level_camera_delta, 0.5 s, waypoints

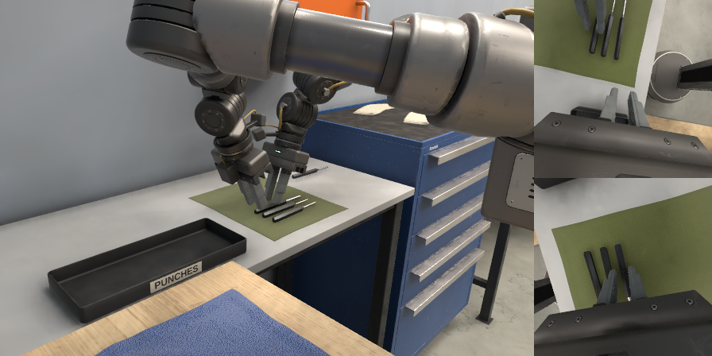R 24 387 959, -24 94 -24, -70 0 72, 19. L -13 331 803, 29 91 29, 70 0 -72, 19. Base. Camera 1267, 1 33 94, 100 -3 0

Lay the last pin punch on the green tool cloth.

R561479545495501506500 L500500500
